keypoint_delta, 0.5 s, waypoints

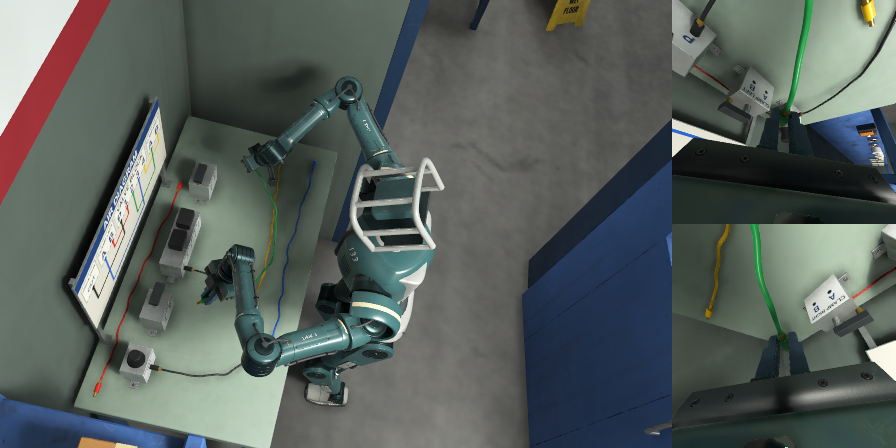R -20 1722 1156, -34 86 38, -76 0 -65, 13. L -112 1723 670, -43 86 -26, 49 -1 -87, 13. Base. Camera 1910, 13 87 48, 99 -15 0

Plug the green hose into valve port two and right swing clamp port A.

R494526517448502446484502451 L515522630467501568500500549 B500500500
